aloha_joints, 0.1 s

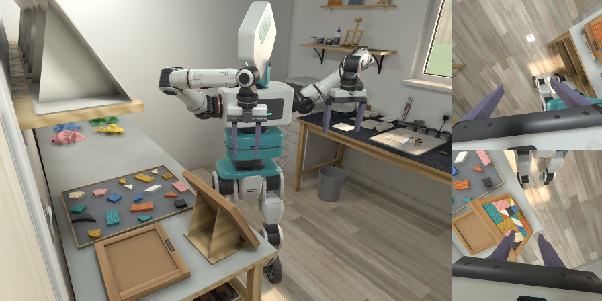R joints 128 31 -105 88 -58 96 -112, 459 -149 370, 0 1 -100, 24 97 0, 61. L joints -11 130 38 114 -46 91 -138, 340 281 382, 0 0 -100, 0 -100 0, 128. Torso joints 395. Base. Camera 1385 -404 804, -89 18 -41, 19 98 1
[-0.200, 2.269, 0.656, 1.988, -0.797, 1.590, -2.409, 1.00, 2.226, 0.534, -1.835, 1.528, -1.014, 1.682, -1.950, 0.48, 0.395, 0.000, 0.000, 0.000]

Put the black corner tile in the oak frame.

[-0.201, 2.270, 0.655, 1.989, -0.799, 1.588, -2.408, 1.00, 2.221, 0.673, -1.897, 1.574, -1.074, 1.669, -1.927, 0.43, 0.396, 0.000, 0.000, 0.000]
